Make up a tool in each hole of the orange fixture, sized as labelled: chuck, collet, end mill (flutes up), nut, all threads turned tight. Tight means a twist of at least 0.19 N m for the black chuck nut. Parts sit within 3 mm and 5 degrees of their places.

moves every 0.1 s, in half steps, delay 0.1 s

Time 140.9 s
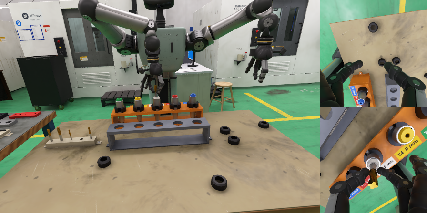C521 R491560470500600500421500561016t500482645i523578645m500515647r477588641e421461475 L614546450500600500485500401043t500531645i523398629m500470647r477397629e634466521

R448444481i500514492m500505500r500506496
R414486462i500514492r500508494e431498533
R397510454i500512491r500509492e432494539
R397516456i500510492r500507494e435500537
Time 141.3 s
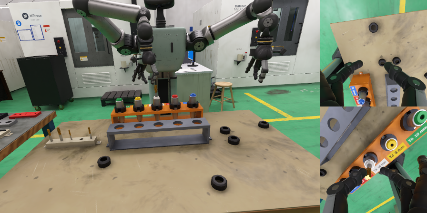C521 R480548465500600500421500561027t500477645i523592638m500521647r477595636e410456483 L614546451500600500485500401043t500531645i523398629m500470647r477397629e634466521

R401518458i500504496r500505495e439516528
R401520458i500505495e440526524
R397522458498502502500r500502499e444528524
R397522458e452528523
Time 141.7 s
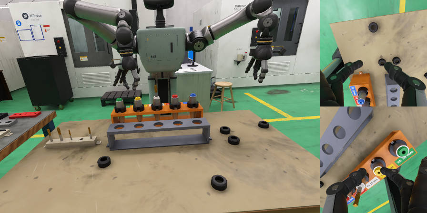C521 R458552455501600501421500561028t500476645i523597634m500522647r477601630e395458490 L614545450500600500485500401043t500531645i523398629m500470647r477397629e634466521

R399522458e458526520
R399524458i500505495e464526518
R401524458500502500500
R401524458
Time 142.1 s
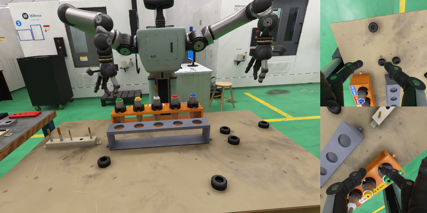C521 R437558446500600500421500561028t500476645i523597634m500522647r477603629e385464495 L614545450500600500485500401043t500531645i523398629m500470647r477397629e634466521

R401526460
R403528459
R403530457498502502500
R405532459
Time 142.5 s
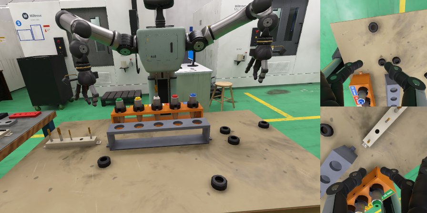C521 R415564436501600501422500562028t500476645i523598633m500522647r477603629e380470498 L614545450500600500485500401043t500531645i523398629m500470647r477397629e634466521

R410538461
R416544464e494542484
R439544474e494546484
R462540486
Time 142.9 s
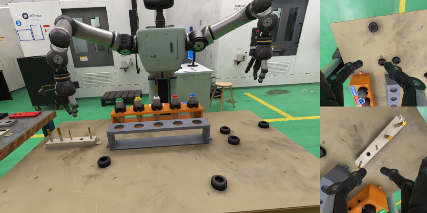C521 R395572427501600501422500563028t500476645i523598633m500522647r477603629e378477495 L614545450500600500485500401043t500531645i523398629m500470647r477397629e634466521

R483522496
R498504500
hold
hold
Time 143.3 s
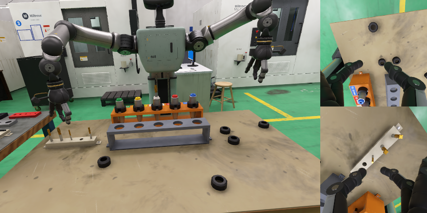C521 R390578425500600501422500563028t500476645i523598633m500522647r477603629e378482494 L614545450500600500485500401043t500531645i523398629m500470647r477397629e634466521

R500498502
hold
hold
R502498502
hold
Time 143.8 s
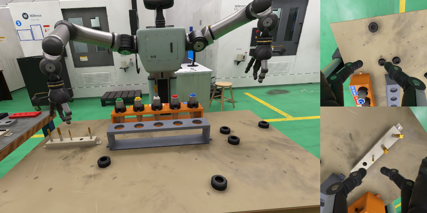C521 R390578425500600500422500563028t500476645i523598633m500522647r477603629e378481494 L614545450500600500485500401043t500531645i523398629m500470647r477397629e634466521

hold
hold
R500520502t500504500m500496500
R502542504t500503499m500495499e497530492
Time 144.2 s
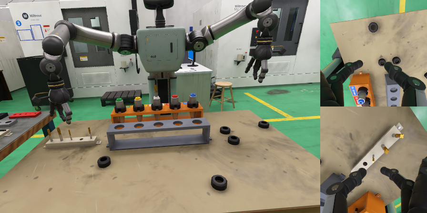C521 R391578425500600500422500563028t500476645i523598633m500522647r477603629e378481494 L614545450500600500485500401043t500531645i523398629m500470647r477397629e634466521

R500554502498500500500t500510497i500503498m500485495r500497503e495540492
R500556502t500503500i500505496m500498500r500500499e497544490
R500548502t500505499i500504497m500494498r500499500e499542490
R498538502t500499501i500503497m500505502r500502498
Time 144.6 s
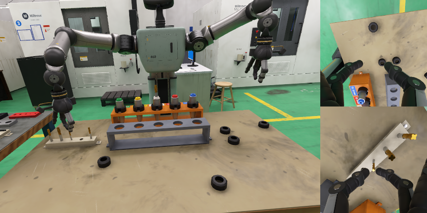C521 R391590425500600500422500562013t500482644i523601631m500513645r477601630e377489493 L614545450500600500485500401043t500531645i523398629m500470647r477397629e634466521

R498528502r500502499
R500520502i500501499
hold
R500502502
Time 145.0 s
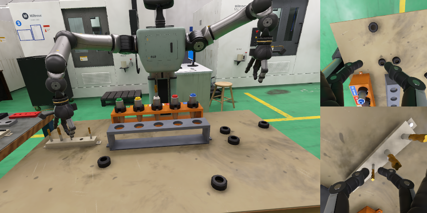C521 R391596425500600500422500563017t500482645i523603629m500516646r477603629e377494492 L614545450500600500485500401043t500531645i523398629m500470647r477397629e634466521

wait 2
Rt500501500m500499500
Rt500504500m500495500
hold
Rt500504500m500495500
Rt500504500m500495500
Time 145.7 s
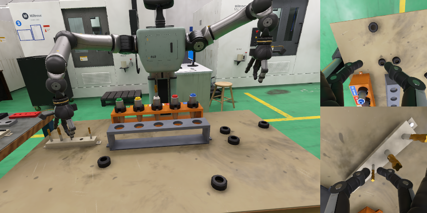C521 R391596425500600500422500563011t500484645i523603629m500513647r477603629e377494492 L614545450500600500485500401043t500531645i523398629m500470647r477397629e634466521

Rt500504500m500495500
Rt500504500m500495500
Rt500502500m500498500
Rt500502499i500499501m500495498r500499501
Rt500505497i500494505m500490495r500496503
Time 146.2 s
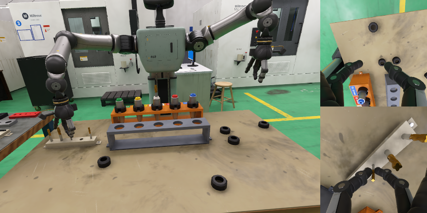C521 R391596425500600500422500563003t500488645i523603629m500509647r477603629e377494492 L614545450500600500485500401043t500531645i523398629m500470647r477397629e634466521

R500494502r500492506
R500472502t500506498i500494505m500490496
R504446504i500494505r500494505
R523426512i500494505r500493504
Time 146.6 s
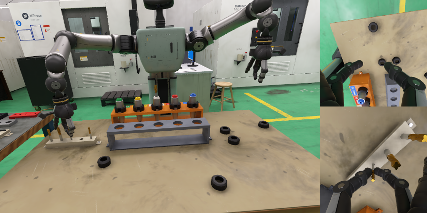C521 R391594425500600500422500563001t500488644i523597634m500507646r477596634e376493492 L614545450500600500485500401043t500531645i523398629m500470647r477397629e634466521

R546422519i500493505m500491496r500493504
R569430527r500493504
R586444532r500493504
R594454535i500497502e517462492
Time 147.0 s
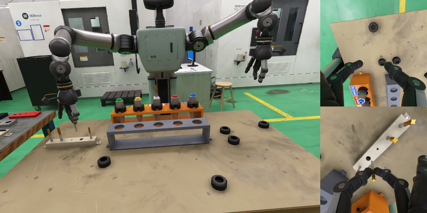C521 R400579428500600499422501563001t500489645i523589640m500507646r477588639e375487495 L614545450500600500485500401043t500531645i523398629m500470647r477397629e634466521

R596460537r500494503e523458488
R598460538r500495503e526462483
R596464539e532456483
R598466538r500497502e540456478
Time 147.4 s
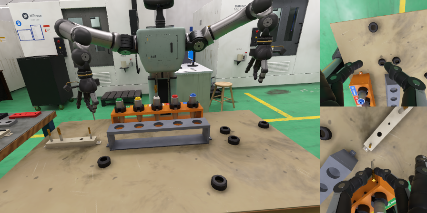C521 R421570436499600499422500563001t500489645i523587641m500507646r477581643e379479494 L614545450500600500485500401043t500531645i523398629m500470647r477397629e634466521

R598468538e540468474
R598468536502498498500e546466473
R596468537e554454476
R596468539e556458476
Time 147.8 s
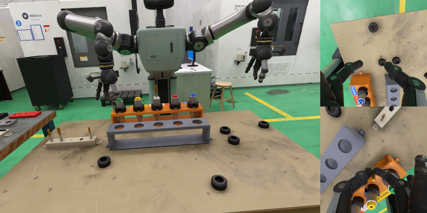C521 R442563444499600499422500562001t500489645i523587642m500507646r477578645e387470489 L614545450500600500485500401043t500531645i523398629m500470647r477397629e634466521

R597468541e558470474
R596468539e560474474
R596468539e564474473
R596470539e568476475
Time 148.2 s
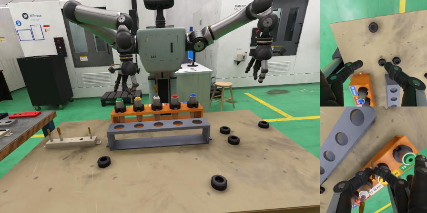C521 R464556452499600499422500562001t500489645i523587642m500507646r477578645e400462484 L614546450500600500485500401043t500531645i523398629m500470647r477397629e634466521

R596472539e572478477
R596472539e576480480
R596474539502498498500e579482482
R599480540
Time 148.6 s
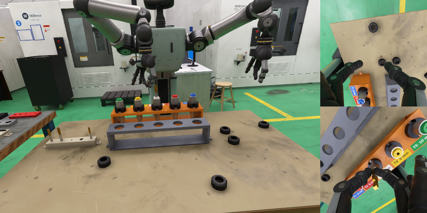C521 R483550459499600499422500562001t500489645i523587642m500507646r477578645e416456479 L614545450500600500485500401043t500531645i523398629m500470647r477397629e634466521

R596486539
R594498539
R588512535
R561528526
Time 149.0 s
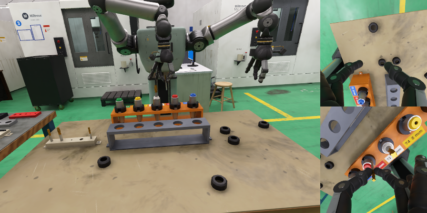C521 R507547468500600500421500562001t500489645i523587642m500507646r477578645e436454476 L614545450500600500485500401043t500531645i523398629m500470647r477397629e634466521

R529534513
R509524507
hold
hold
